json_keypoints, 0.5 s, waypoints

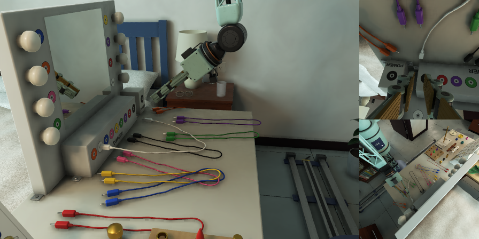R 849 -147 115, 76 -10 -64, 13 99 0, 21. Camera 585 869 479, 17 -90 -41, -98 -17 -2
{"arm": {"points": [757.7, -134.6, 191.4, 846.4, -167.0, 114.6, 851.8, -126.3, 114.6]}}

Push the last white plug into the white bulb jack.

{"arm": {"points": [793.2, -135.8, 115.8, 881.4, -169.5, 39.0, 887.4, -128.9, 39.0]}}
